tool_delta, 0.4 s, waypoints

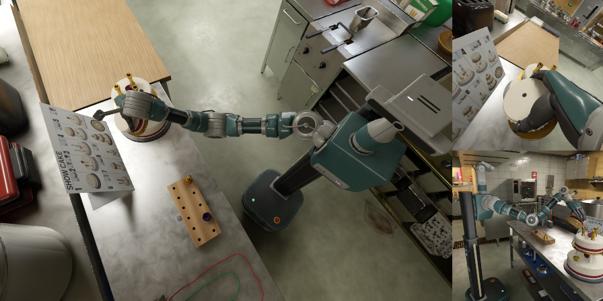R -320 694 427, -21 98 -7, -52 -5 85, 96, tips 14 -8 123, 21 112 119, 4 111 123, -12 109 121, -28 106 100. Base. Camera 1822, 7 91 40, 100 -8 0

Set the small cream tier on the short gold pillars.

R488553450497531507494t498519502i499491503m501487502r501495502 B500500500
